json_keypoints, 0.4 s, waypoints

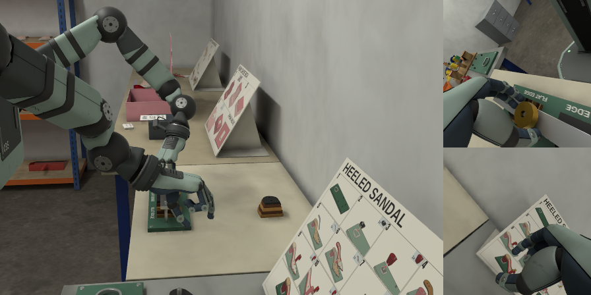R 509 -232 161, 33 -1 -95, 95 0 33, 20, tips 12 17 104, 13 62 105, 5 36 62, -9 34 56. L 454 159 79, 0 1 -100, 44 90 1, 44, tips 13 -11 105, 20 -67 105, 5 -67 105, -8 -33 54. Base. Camera 451 -1028 553, 12 94 -31, 99 -12 1
{"right": {"points": [470.1, -230.1, 274.5, 490.3, -231.8, 154.5, 528.3, -231.6, 167.6], "thumb": [12.5, 16.6, 104.4], "index": [12.7, 62.1, 105.2], "middle": [5.4, 36.4, 62.2], "ring": [-8.6, 34.1, 55.6]}, "left": {"points": [453.9, 158.7, 199.1, 468.3, 188.0, 79.3, 440.3, 130.9, 78.8], "thumb": [13.4, -10.9, 104.6], "index": [20.2, -67.4, 105.3], "middle": [4.9, -66.7, 104.9], "ring": [-8.5, -33.4, 53.6]}, "base": [0.0, 0.0, 0.000]}

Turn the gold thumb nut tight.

{"right": {"points": [470.2, -230.4, 274.4, 490.6, -232.0, 154.5, 528.2, -231.8, 167.5], "thumb": [11.9, 16.6, 104.5], "index": [12.5, 61.6, 104.8], "middle": [5.4, 36.5, 62.3], "ring": [-8.6, 34.1, 55.7]}, "left": {"points": [456.0, 160.5, 199.9, 442.4, 189.1, 79.9, 469.8, 132.1, 79.9], "thumb": [12.7, -11.6, 104.6], "index": [20.2, -66.9, 105.3], "middle": [4.9, -66.1, 104.9], "ring": [-8.4, -33.8, 54.8]}, "base": [0.1, 0.2, 0.000]}
